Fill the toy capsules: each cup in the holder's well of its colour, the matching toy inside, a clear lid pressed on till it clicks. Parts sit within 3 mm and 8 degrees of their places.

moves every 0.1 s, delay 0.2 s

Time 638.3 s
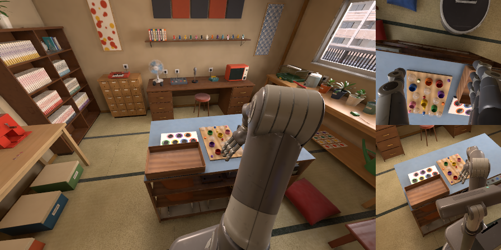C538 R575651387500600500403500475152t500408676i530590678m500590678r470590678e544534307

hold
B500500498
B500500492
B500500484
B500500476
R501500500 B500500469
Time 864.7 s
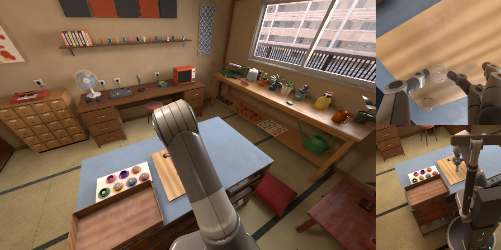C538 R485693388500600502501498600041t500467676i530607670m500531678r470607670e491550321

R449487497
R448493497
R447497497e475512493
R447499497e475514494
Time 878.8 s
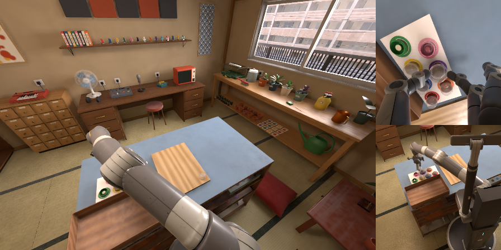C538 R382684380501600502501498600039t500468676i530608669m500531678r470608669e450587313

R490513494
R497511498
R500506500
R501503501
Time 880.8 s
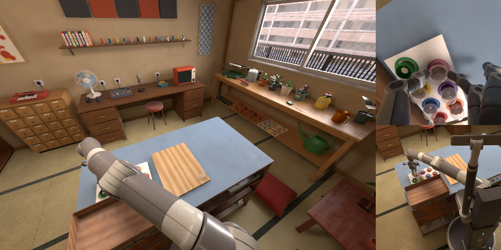C538 R371696373500600502501498600039t500468676i530608669m500531678r470608669e445600312

R500500500
R500498500
R501496500
R501496499
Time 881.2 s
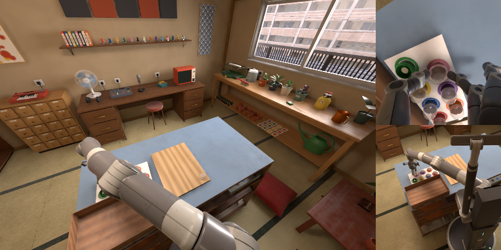C538 R371695373500600502501498600039t500468676i530608669m500531678r470608669e445599312

hold
hold
hold
hold
R500500501
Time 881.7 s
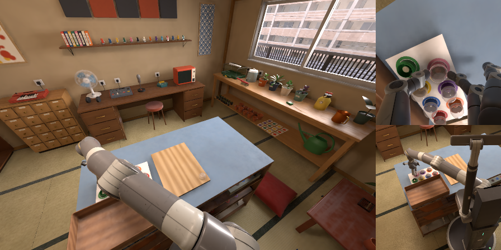C538 R372694373500600502501498600039t500468676i530608669m500531678r470608669e446598312

R500502501
R500503500
R500503499t500504499m500494499
Rt500501500m500498500
Rt500499500m500501500
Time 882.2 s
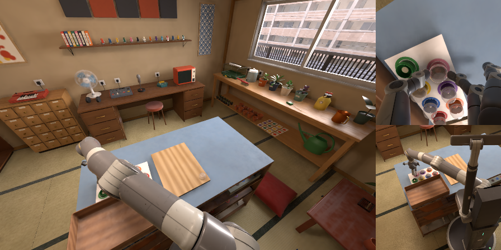C538 R372695373500600502501498600039t500468676i530608669m500531678r470608669e445599312

Rt500498500m500502500
Rt500496500m500503500
Rt500495500m500504500
Rt500493500i500508495m500506500r500508495
Ri500512491m500504500r500512492
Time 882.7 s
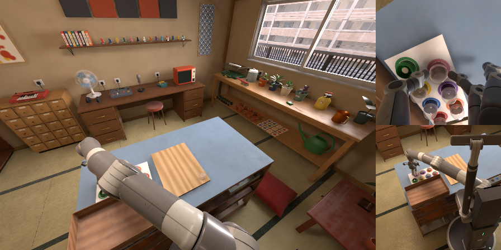C538 R371695373500600502501498600045t500466676i530608669m500534678r470608669e445599312

Rt500497500i500513490m500501500r500513491
Ri500509493r500509493
Ri500506495r500505496
Rr500502498
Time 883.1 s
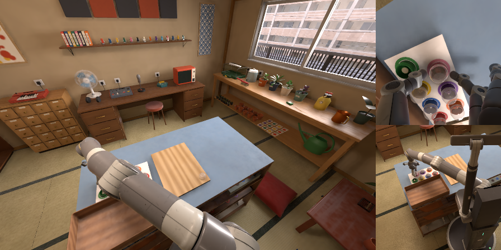C538 R371696373500600502501498600054t500460676i530620661m500538678r470621660e445599312

Rr500502498
Ri500501499
Rr500504497
R501499500
R501495500i500501500r500502498
R501489500
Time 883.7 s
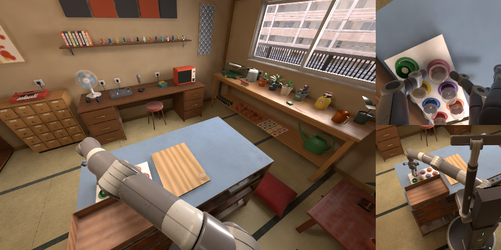C538 R371696373500600502501498600054t500460676i530624657m500538678r470623659e445599312

R508482501
R519477501e505470491
R534480502
R546486502
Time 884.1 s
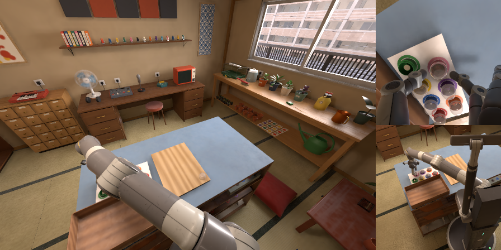C538 R373691373500600502501498600054t500460676i530625657m500538678r470625657e446595311

R552493502
R554497502
R554500502
R554500502
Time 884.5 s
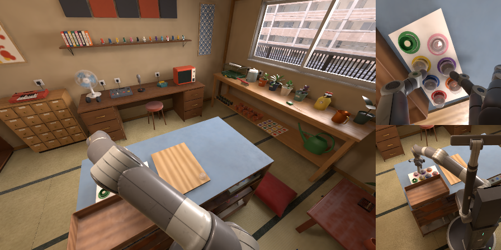C538 R391685374499600502501498600054t500460676i530625657m500538678r470625657e453575306

R555500502
R555500503
R554500503
R554499503
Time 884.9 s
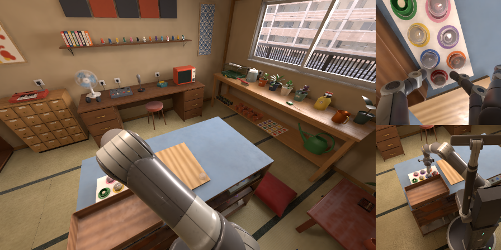C538 R415685375499600502500498600054t500460676i530625657m500538678r470625657e463561306

R554499502e520483501
R554500502
R554500503
R554500503
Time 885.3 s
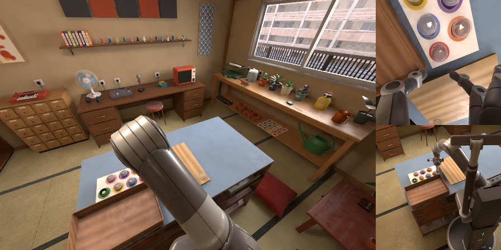C538 R439685376499600502501498600054t500460676i530625657m500538678r470625657e473552307

R554500502
R554500502
R554499503
R554499503
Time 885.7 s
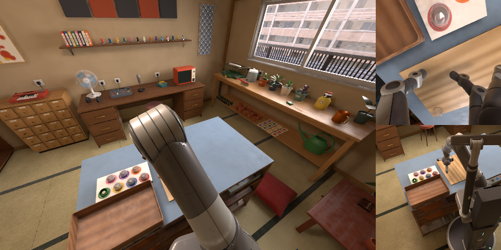C538 R463685377499600502500498600054t500460676i530625657m500538678r470625657e484546309

R555500502
R555500502
R554500502
R554500503
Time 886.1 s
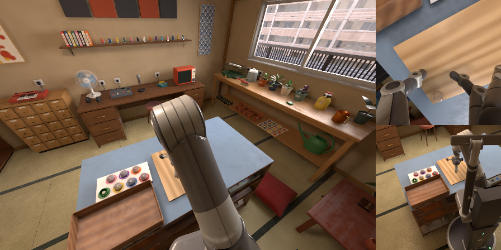C538 R487685378500600502500498600054t500460676i530625657m500538678r470625657e495542312

R553500503e518498507
R550501503
R538506501
R525512501
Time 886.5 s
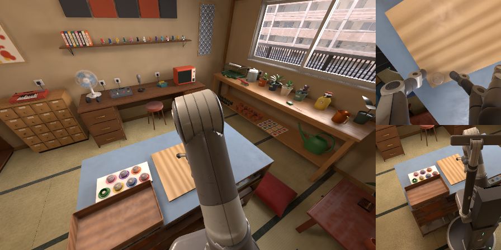C538 R511685379499600502500498600054t500460676i530625657m500538678r470625657e505540315

R511513501
R503511500
R500506500
R500503500
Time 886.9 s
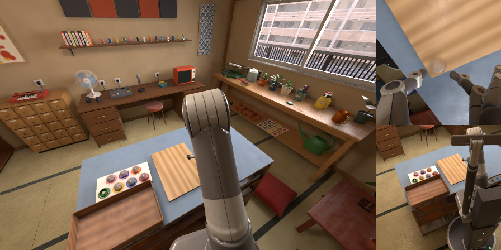C538 R523689380500600502500498600054t500460676i530625657m500538678r470625657e510542320

hold
hold
hold
R500505499
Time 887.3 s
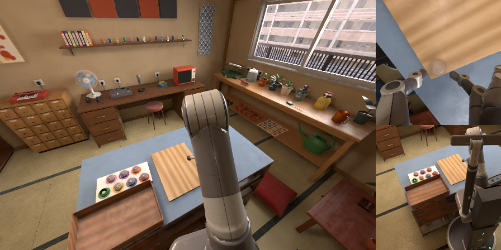C538 R523691380500600502501498600054t500460676i530625657m500538678r470625657e509542321

R500511499
R500518500
R500522500
R501519500
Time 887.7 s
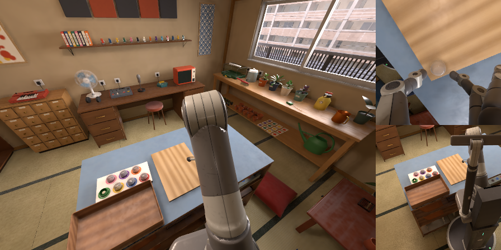C538 R523694380500600502501498600054t500460676i530625657m500538678r470625657e509544323

R500512500
hold
R500501500
hold
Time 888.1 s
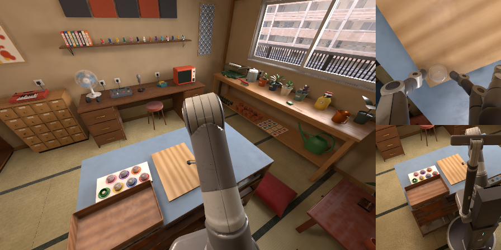C538 R523701380500600502501498600054t500460676i530625657m500538678r470625657e509548328

Rt500505500m500495500
Rt500506500
Rm500494500
Rt500506500m500495500
Rt500506500m500495500
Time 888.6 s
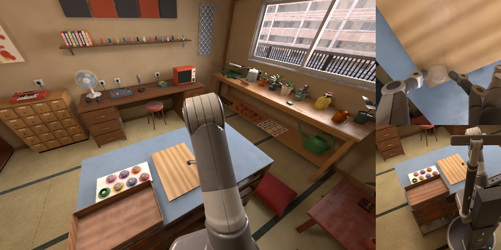C538 R523701380500600502501498600048t500463676i530625657m500534678r470625657e509548329

Rt500503499m500497499
Rt500505498i500497502m500492498r500496503
Rt500507497i500493506m500487496r500493506
Rt500508497i500493506m500487496r500493506
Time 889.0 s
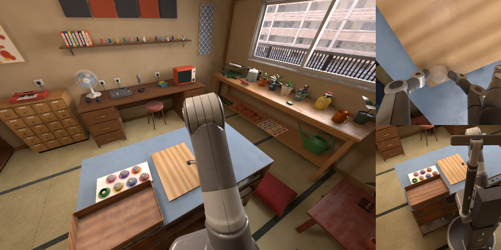C538 R523701380500600502501498600042t500467677i530625657m500532679r470625657e509548329

Rt500506499i500492506m500490498r500492506
Rt500505499i500492506m500492498r500492506
Ri500493505r500492506
Ri500493505r500493505
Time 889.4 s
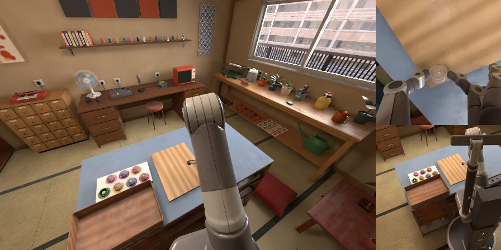C538 R523701380500600502501498600040t500467676i530616664m500531678r470616664e509548329

R500499500
R500495500i500497501r500499500
R499490499r500499500
R495481499
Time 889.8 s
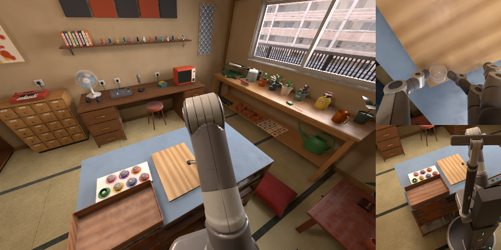C538 R523701380500600502501498600041t500467676i530608670m500531678r470608670e509548329

R488475498
R474473495
R462476492500499500500
R454481491499497500500
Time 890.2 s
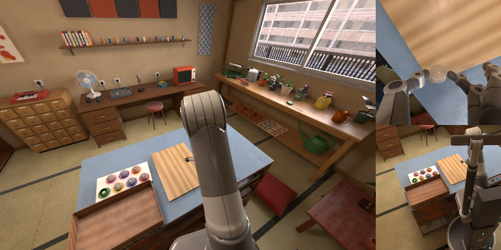C538 R519692379500600502501498600041t500467676i530607669m500531678r470607670e508544322

R451487491499495499500
R449493491500492499500
R448497490500491500500
R449498490500491501500
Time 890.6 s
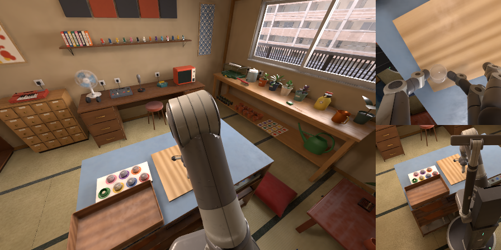C538 R499685375500600502495498600041t500467676i530608669m500531678r470607670e502539312

R449499491499491501500e480504492
R448500490499490500500
R448501490500490500500
R449500490500490501500
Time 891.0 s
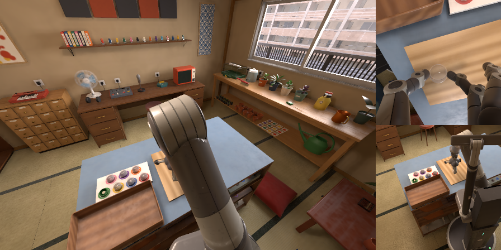C538 R476684371500600502481498598041t500467676i530608669m500531678r470607670e493540307

R449500491500491501500
R449500491500491501500
R449500490500490500500
R449499490500490500500
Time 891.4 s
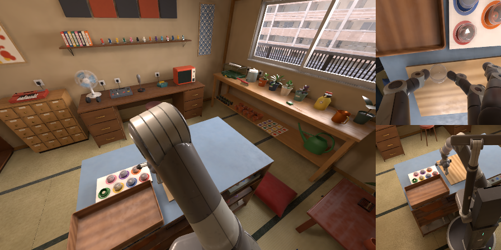C538 R453684366500600501467499594041t500467676i530608669m500531678r470607670e485543304

R449500490500491501500
R448500490500491501500
R449500491501490501500
R448500490500490501500
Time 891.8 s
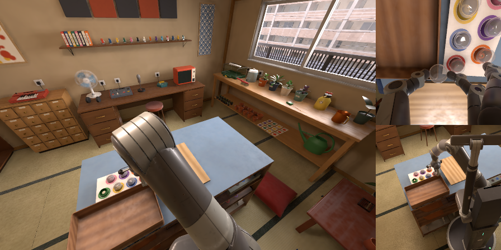C538 R430684362499600501453499588041t500467676i530608669m500531678r470607670e476548303

R449500490500491500500e477519496
R449500491500491500500e476521495
R448500490500490501500
R449500491500490501500
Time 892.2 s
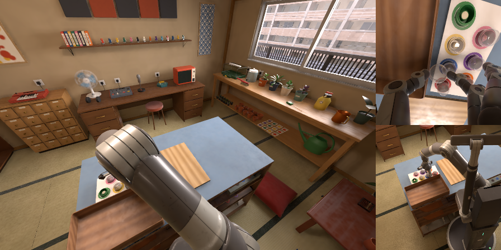C538 R407684358500600501441499581041t500467676i530608669m500531678r470607670e467555301

R449500490500491501500
R450500491501491501500
R453501491501491501500
R466507493500494501500
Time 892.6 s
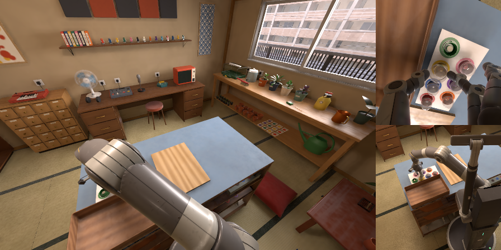C538 R385684353499600501430499571041t500467676i530608669m500531678r470607670e457566301

R480513497500497501500
R492513499500498501500
R498509500
R500505500
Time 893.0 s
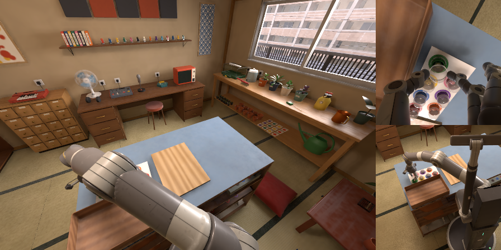C538 R372688351499600501424499565041t500467676i530608669m500531678r470607670e449578302

R501503500
hold
hold
hold
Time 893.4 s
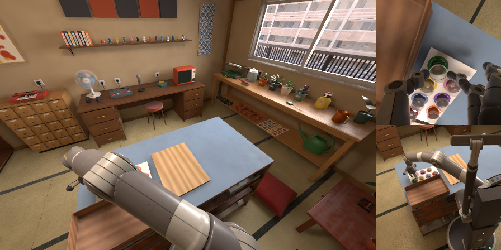C538 R372690351499600501424498565041t500467676i530608669m500531678r470607670e449580302

R500504499
R500508498
R500509498
R500508499
R500506499
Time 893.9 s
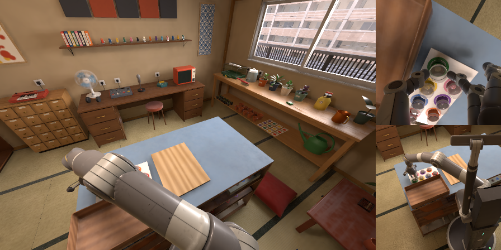C538 R371692350499600501424498565041t500467676i530608669m500531678r470607670e448580303

R500504500
R500503500
R501503501
R501504501
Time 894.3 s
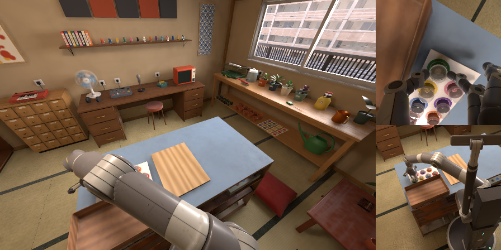C538 R371695350499600501424498565041t500467676i530608669m500531678r470607670e448582303

R501506500
R501506500
hold
R501502500
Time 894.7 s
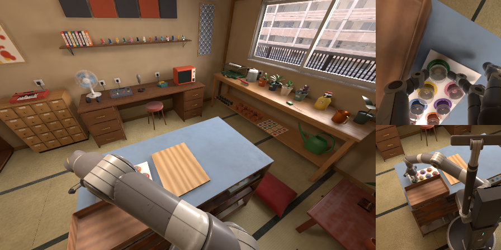C538 R371696350498600501424498565041t500467676i530608669m500531678r470607670e447582303

R501499500
R501497500
R501495500
hold
R500498500
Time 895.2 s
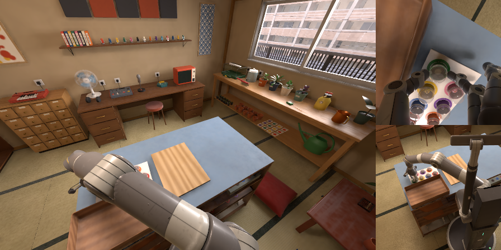C538 R372695350499600501424498565041t500467676i530608669m500531678r470607670e448582303

hold
hold
hold
R500501500
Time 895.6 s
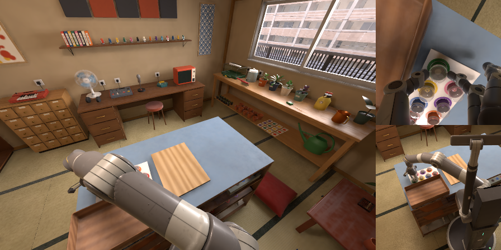C538 R372694350499600501424498565041t500467676i530608669m500531678r470607670e448581303

R500502500
R500503500
R500503500t500504499m500494499
Rt500501500m500498500
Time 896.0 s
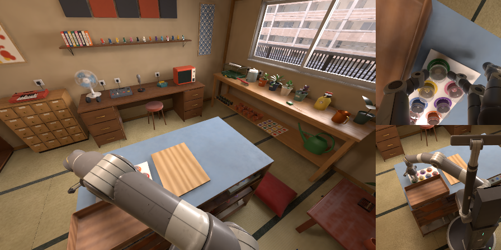C538 R371695350499600501424498565041t500467676i530608669m500531678r470607670e448582303

Rt500499500m500501500
Rt500498500m500502500
Rt500497500m500503500
Rt500495500m500504500
Rt500495500i500508495m500504500r500508495
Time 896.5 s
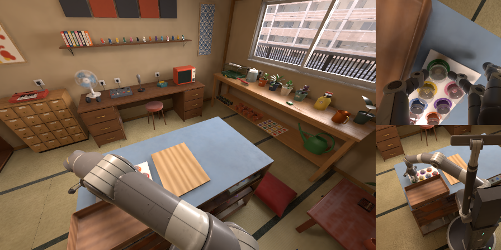C538 R371695350498600501424498565044t500465676i530608669m500533678r470607670e448582303

Ri500512492r500512492
Rt500498500i500513491r500513491
Ri500509493m500501500r500509493
Ri500506495r500506495
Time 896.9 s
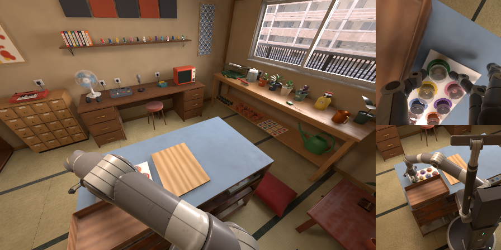C538 R371696350499600501424498565053t500461676i530616664m500537678r470616664e448582303

hold
Rr500503497
Ri500501499
hold
R501499500t500497500m500503500r500503497
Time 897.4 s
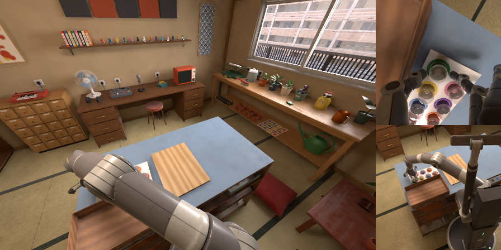C538 R371696350499600501424498565053t500460676i530624658m500537678r470624658e448582303

R501495500
R500489500
R500479500
R500469500
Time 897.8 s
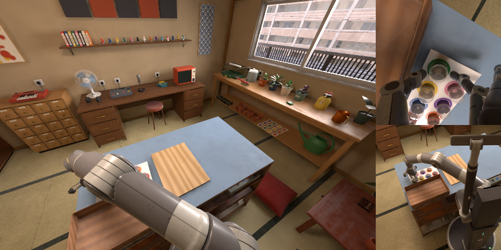C538 R372695350499600501424498565057t500459676i530624657m500539678r470622659e448581303

R502459499
R503452499
R507450497
R511453494
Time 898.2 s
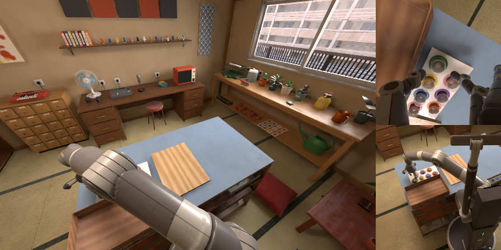C538 R372682350498600501424498565059t500458676i530624657m500540678r470622659e451575301

R518467491
R522483489e514476486
R518494491e509484489
R511499493
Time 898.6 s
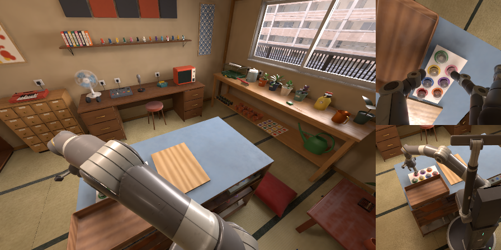C538 R377663348498600501424497565059t500458676i530624657m500540678r470622659e458563298

R506501497
hold
hold
hold
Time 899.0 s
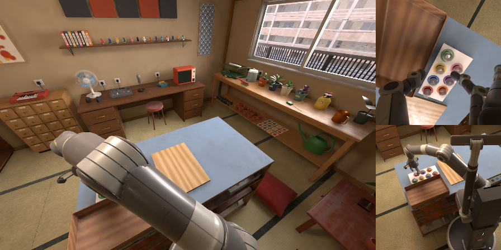C538 R382662344498600501424498565059t500458676i530624657m500540678r470622659e462557294

hold
hold
hold
hold
